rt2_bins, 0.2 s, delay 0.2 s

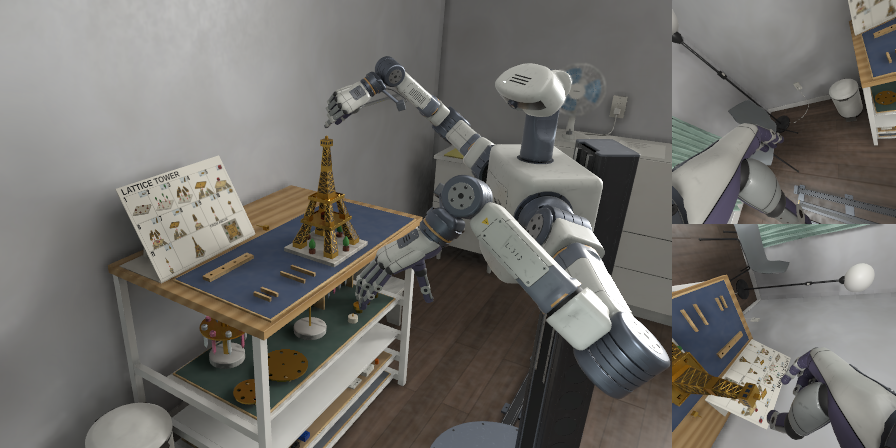R 510 -417 433, 57 -41 -71, 58 81 0, 24, tips 15 20 125, 15 74 125, 6 43 74, -10 40 66, -21 39 59. L 405 363 299, 0 0 -100, -100 0 0, 96, tips 15 12 123, 21 -106 124, 4 -106 125, -13 -107 122, -28 -104 102. Base. Camera 530 1212 806, -2 -92 -40, -100 1 1

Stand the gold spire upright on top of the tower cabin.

0 128 128 129 128 127 128 189 128 128 128 128 128 128 128 128 128 128 128 128 128 128 128 128 128 128 128 128 128 0 128 128 128 128 128 128 128 128 128 128 128 128 128 128 128 115 111 142
